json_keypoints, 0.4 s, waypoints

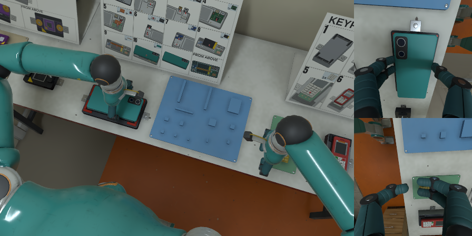R 378 -347 941, 1 1 -100, 100 -1 1, 15, tips 0 -17 130, 12 15 131, -12 15 131. L 423 104 901, 1 3 -100, -100 0 -1, 73, tips 0 46 145, 12 -43 147, -12 -43 146. Base. Camera 134 -175 1794, 31 10 -94, 29 -96 -1
{"right": {"points": [376.9, -347.3, 1061.2, 360.0, -346.6, 941.1, 395.1, -346.9, 941.3], "thumb": [0.0, -16.9, 129.5], "index": [11.5, 15.2, 131.0], "middle": [-11.5, 15.4, 130.9]}, "left": {"points": [421.3, 100.4, 1021.3, 376.8, 104.3, 900.7, 469.3, 104.1, 902.0], "thumb": [0.0, 46.3, 145.5], "index": [11.5, -43.4, 146.6], "middle": [-11.5, -43.4, 146.5]}, "base": [0.0, 0.0, 0.000]}

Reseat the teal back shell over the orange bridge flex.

{"right": {"points": [376.9, -347.3, 1061.0, 359.8, -346.6, 940.9, 395.2, -346.9, 941.1], "thumb": [0.0, -17.3, 129.8], "index": [11.5, 15.7, 131.0]}, "left": {"points": [513.4, 116.3, 1034.1, 475.3, 115.9, 913.9, 552.9, 115.8, 914.4], "thumb": [0.0, 37.4, 144.8], "index": [11.5, -35.9, 146.0], "middle": [-11.5, -36.9, 145.6]}, "base": [0.0, -0.1, 0.000]}
